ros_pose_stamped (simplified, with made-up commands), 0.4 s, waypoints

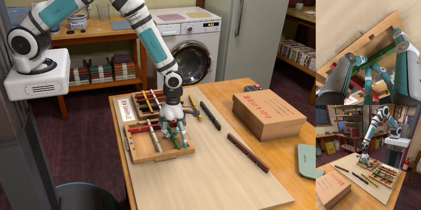R 544 -180 47, -3 -1 -100, -100 -1 3, 17, tips 0 -18 145, 89 -29 145, 10 13 145, -10 13 146, -99 -33 140. Base. Camera 277 -1018 710, 21 83 -51, 97 -25 -1
pose: {position: {x: 0.5439, y: -0.1805, z: 0.0467}, orientation: {x: 0.711, y: -0.703, z: -0.004, w: 0.014}}
gripper: {position: 0.0175}
thumb: {thumb_x: 0.0000, thumb_y: -0.0175, thumb_z: 0.1455}
index: {index_x: 0.0892, index_y: -0.0290, index_z: 0.1450}
middle: {middle_x: 0.0096, middle_y: 0.0133, middle_z: 0.1449}
ring: {ring_x: -0.0097, ring_y: 0.0131, ring_z: 0.1458}
little: {little_x: -0.0994, little_y: -0.0325, little_z: 0.1403}
base: {forward: 0.0000, left: 0.0000, turn_left: 0.000}

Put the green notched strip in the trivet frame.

pose: {position: {x: 0.5452, y: -0.1801, z: 0.0540}, orientation: {x: 0.714, y: -0.700, z: -0.007, w: 0.011}}
gripper: {position: 0.0205}
thumb: {thumb_x: 0.0000, thumb_y: -0.0194, thumb_z: 0.1461}
index: {index_x: 0.0944, index_y: -0.0310, index_z: 0.1422}
middle: {middle_x: 0.0111, middle_y: 0.0148, middle_z: 0.1460}
ring: {ring_x: -0.0122, ring_y: 0.0157, ring_z: 0.1468}
little: {little_x: -0.1034, little_y: -0.0335, little_z: 0.1373}
base: {forward: 0.0001, left: 0.0000, turn_left: 0.000}
